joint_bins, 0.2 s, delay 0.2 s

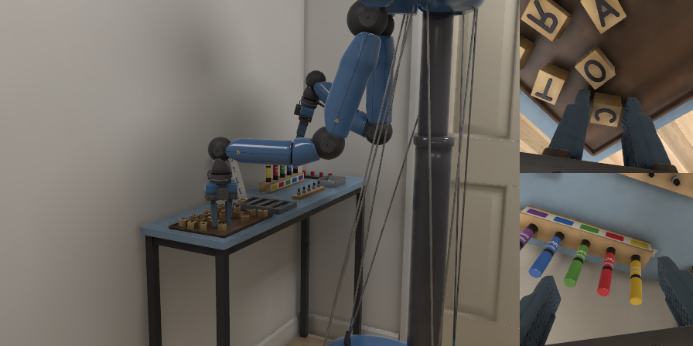R joints 26 -9 138 0 -110 -35, 372 -357 224, 29 -14 -95, -13 97 -19, 94. L joints 6 10 82 0 -92 109, 499 261 31, 0 0 -100, -90 -43 0, 33. Torso joints 765. Base. Camera -67 2035 531, 24 -95 -18, -97 -24 0

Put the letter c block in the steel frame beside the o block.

128 128 128 128 128 128 255 128 128 128 128 128 128 0 128 128 128 128
